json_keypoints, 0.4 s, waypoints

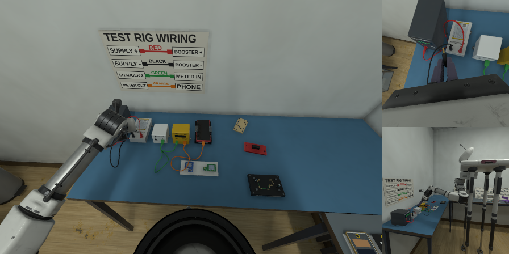R 673 306 163, 55 27 -79, 43 -90 -2, 9. Base. Camera 249 4 666, 67 3 -74, 5 -100 0
{"arm": {"points": [606.9, 273.0, 257.7, 666.3, 319.1, 163.0, 678.8, 292.6, 162.5]}, "base": [0.0, 0.0, 0.000]}

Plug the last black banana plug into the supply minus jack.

{"arm": {"points": [591.1, 360.4, 199.2, 661.9, 381.8, 104.2, 664.8, 361.6, 104.0]}}
